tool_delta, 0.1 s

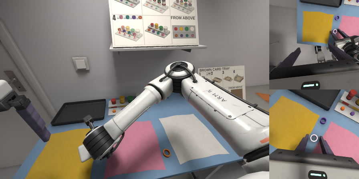R -158 466 245, -27 87 42, 84 0 54, 50. L -310 250 129, 0 100 0, 91 0 42, 128. Base. Head -25 32. Camera 490, 0 53 85, 100 0 0

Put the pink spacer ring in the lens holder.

R500500500500500500460 B500500500 E501501
